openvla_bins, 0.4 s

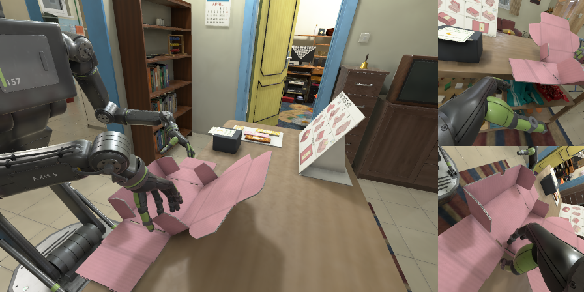R -153 183 534, 20 97 16, 23 -20 95, 52, tips 19 21 125, 21 71 126, 4 106 125, -12 107 121, -28 104 102. L -187 57 962, -17 92 -36, -98 -13 14, 96, tips 56 13 116, 21 -106 124, 4 -106 125, -13 -107 122, -28 -104 102. Base. Camera 1240, 5 -89 -45

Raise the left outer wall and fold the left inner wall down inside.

129 128 128 128 128 128 113 128 137 128 128 119 127 128 128 128 128 128 128 128 128 128 128 127 129 128 128 128 255 128 128 128 128 128 128 128 128 128 128 128 128 128 128 128 128 128 128
